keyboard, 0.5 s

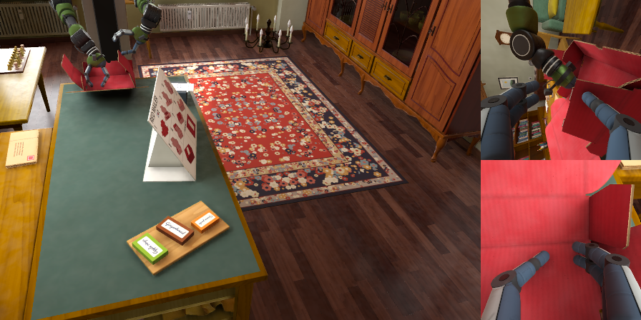R -670 919 1756, 7 78 -62, -96 -12 -26, 35, tips 0 -26 146, 12 25 147, -12 26 147. L -568 768 1890, -84 38 -39, 35 92 16, 65, tips 0 42 145, 12 -40 147, -12 -41 147. Base. Camera 942, 4 61 79, 100 -6 0

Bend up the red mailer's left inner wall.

R> z4 L> a9 f4 s2 x1 thumb 0 1 1
